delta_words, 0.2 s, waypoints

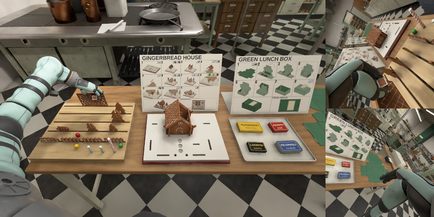R 500 207 133, 0 100 -1, 73 1 68, 81, tips 13 -10 103, 18 89 104, 3 90 105. L -321 478 546, 1 97 25, -100 1 -1, 15, tips 13 -26 104, 17 -53 105, 3 -54 105. Base. Camera 1484, -1 71 70, 100 1 0

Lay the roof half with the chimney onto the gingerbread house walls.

R right 0 tipaway 0t500500500 L right 60 up 56 near 7 tipnear 5 ccw 12 tipright 5 close 14t502484495i500512496m500504499 B499500500
